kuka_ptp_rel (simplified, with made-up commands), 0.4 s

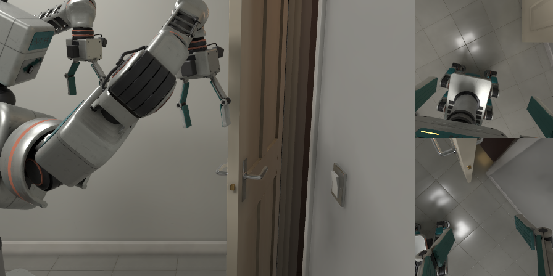R joints 30 123 26 106 -108 136 147, 444 -490 1110, 8 -13 -99, 14 -98 14, 104. L joints 157 3 -81 83 -93 130 -137, 416 -48 1131, 0 0 -100, 0 -100 0, 144. Torso joints 130. Camera -406 -1155 1354, 76 59 -26, 61 -79 0

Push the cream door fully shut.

R: PTP_REL {A1 -10.50, A2 5.10, A3 8.87, A4 4.78, A5 -0.59, A6 -13.39, A7 6.75}
R: GRIP(53.1)
